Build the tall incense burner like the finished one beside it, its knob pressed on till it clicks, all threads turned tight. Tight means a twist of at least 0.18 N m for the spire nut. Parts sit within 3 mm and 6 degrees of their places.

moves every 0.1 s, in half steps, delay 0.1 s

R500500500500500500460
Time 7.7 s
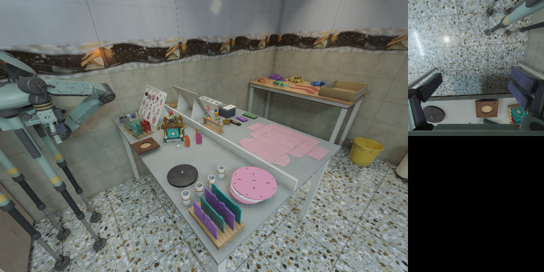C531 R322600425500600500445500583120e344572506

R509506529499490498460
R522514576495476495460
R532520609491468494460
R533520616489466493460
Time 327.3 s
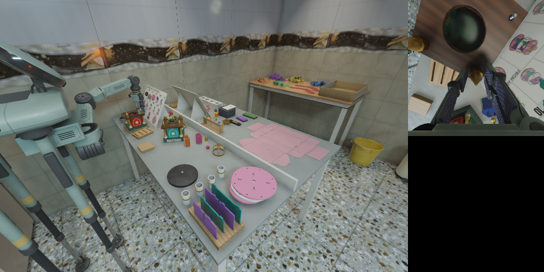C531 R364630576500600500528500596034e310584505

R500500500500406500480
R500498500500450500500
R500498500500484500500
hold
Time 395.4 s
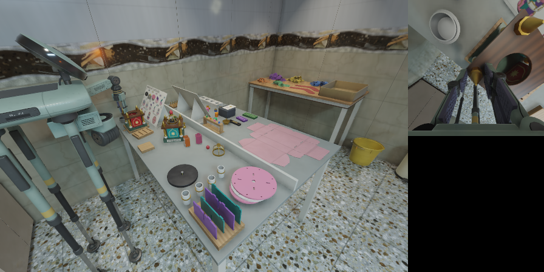C531 R325630581500600500600500493034e277587506

R500500500500394500500e500498500
R500500500500394500500e500496498
R500500500500394500500e500500500
R500500500500398500500e500504502
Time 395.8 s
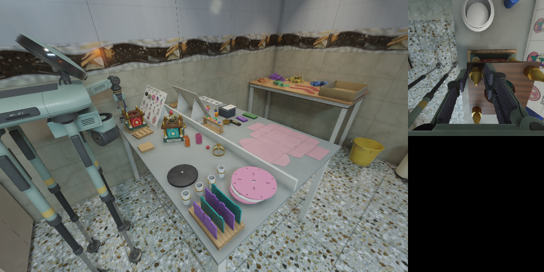C531 R325630581500600500575500566034e277587506

R500500500500394500500e500504502
R500500500500396500480e502498500
R500500500500424500500e500502502
R500500500500464500500
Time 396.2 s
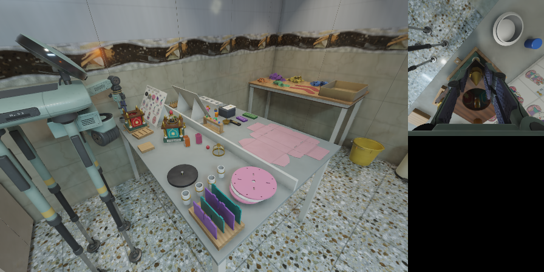C531 R325630581500600500509500600030e277587506

hold
hold
hold
hold
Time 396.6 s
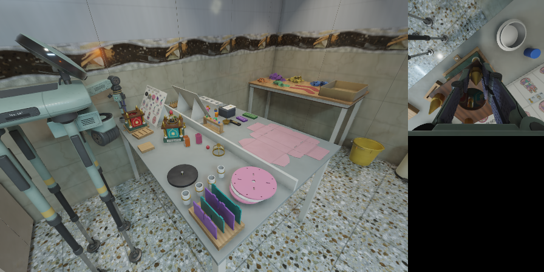C531 R325630581500600500501500600024e277587506

R500500498498528500500
R500500498498574500500
R500500498500604500500
R500500498500614500500e499508504
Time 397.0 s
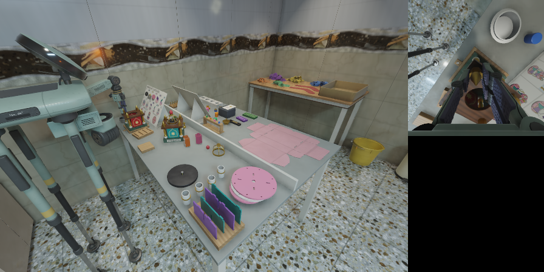C531 R325630581500600500535500594023e277589507

R500500498500614500500
R500502498500614500500e500502500
R500502498500616500500e502496500
R500502498500612500500
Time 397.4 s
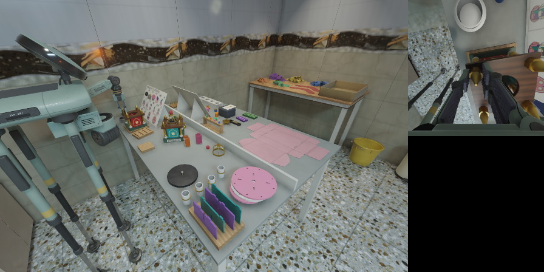C531 R325630581500600500593500536023e277591508

R500502498500614500500e500498500
R500502498500612500500
R500502498500614500500e502492499
R500502498500612500500e501494496
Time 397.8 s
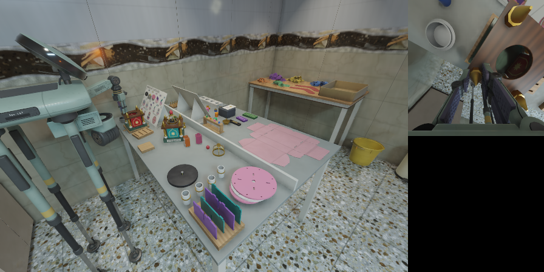C531 R325630581500600500589500454023e277592508

R500502498500614500500
R500502498500614502500e500500500
R500502498500612500500
R500502498500612500500e500500500
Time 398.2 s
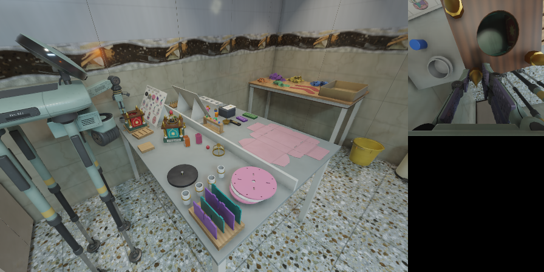C531 R325630581500600500535500406023e277591508

R500502498500612500500e499496496
R500502498500614500500e500500500
R500502498500614500500e500496498
R500502498500614500500
